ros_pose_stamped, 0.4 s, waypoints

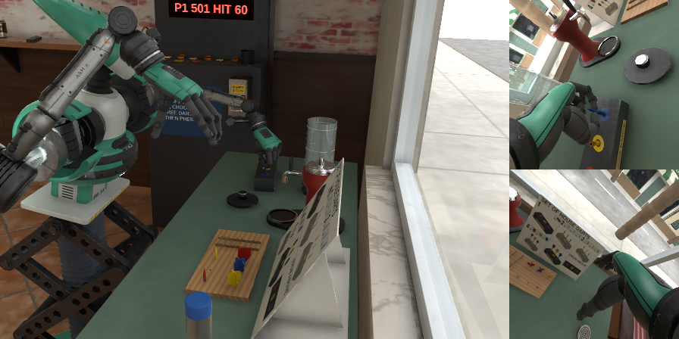R 402 -327 406, 0 0 -100, 100 0 0, 96, tips 15 -12 123, 21 106 124, 4 106 125, -13 107 122, -28 104 102. L 471 395 77, 6 8 -99, -71 70 1, 0, tips 17 -37 105, 23 -54 107, 7 -45 63, -10 -43 56, -22 -41 51. Base. Camera 662 -1153 669, -14 92 -36, 99 16 2
right_pose: {position: {x: 0.4025, y: -0.3267, z: 0.4061}, orientation: {x: -0.707, y: -0.707, z: -0.003, w: 0.001}}
right_gripper: {position: 0.0960}
right_thumb: {thumb_x: 0.0150, thumb_y: -0.0121, thumb_z: 0.1231}
right_index: {index_x: 0.0211, index_y: 0.1057, index_z: 0.1242}
right_middle: {middle_x: 0.0040, middle_y: 0.1063, middle_z: 0.1253}
right_ring: {ring_x: -0.0125, ring_y: 0.1067, ring_z: 0.1216}
right_little: {little_x: -0.0281, little_y: 0.1044, little_z: 0.1022}
left_pose: {position: {x: 0.4707, y: 0.3945, z: 0.0770}, orientation: {x: -0.384, y: 0.922, z: 0.024, w: 0.045}}
left_gripper: {position: 0.0000}
left_thumb: {thumb_x: 0.0173, thumb_y: -0.0372, thumb_z: 0.1052}
left_index: {index_x: 0.0232, index_y: -0.0542, index_z: 0.1071}
left_middle: {middle_x: 0.0068, middle_y: -0.0451, middle_z: 0.0630}
left_ring: {ring_x: -0.0099, ring_y: -0.0433, ring_z: 0.0557}
left_little: {little_x: -0.0216, little_y: -0.0414, little_z: 0.0512}
base: {forward: 0.0000, left: 0.0000, turn_left: 0.000}

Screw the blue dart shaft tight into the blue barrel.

right_pose: {position: {x: 0.4028, y: -0.3267, z: 0.4060}, orientation: {x: -0.707, y: -0.707, z: -0.002, w: 0.001}}
right_thumb: {thumb_x: 0.0149, thumb_y: -0.0120, thumb_z: 0.1231}
left_pose: {position: {x: 0.4714, y: 0.3901, z: 0.0736}, orientation: {x: 0.045, y: 0.998, z: 0.001, w: 0.045}}
left_thumb: {thumb_x: 0.0185, thumb_y: -0.0455, thumb_z: 0.1012}
left_index: {index_x: 0.0209, index_y: -0.0463, index_z: 0.1027}
left_middle: {middle_x: 0.0068, middle_y: -0.0444, middle_z: 0.0627}
left_ring: {ring_x: -0.0101, ring_y: -0.0436, ring_z: 0.0554}
left_little: {little_x: -0.0209, little_y: -0.0406, little_z: 0.0519}
base: {forward: 0.0001, left: 0.0001, turn_left: 0.000}
